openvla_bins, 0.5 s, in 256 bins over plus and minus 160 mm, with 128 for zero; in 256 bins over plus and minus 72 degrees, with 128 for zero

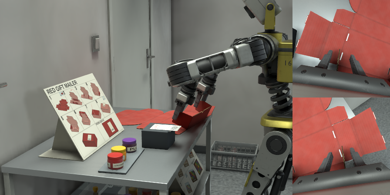R 272 33 2128, -30 87 39, 60 -15 79, 55. L 143 82 1907, -33 87 36, 39 -22 89, 55. Base. Camera 1355, -2 -98 -20

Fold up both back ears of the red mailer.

74 126 189 111 122 102 126 50 135 146 116 145 104 128 128 128 128
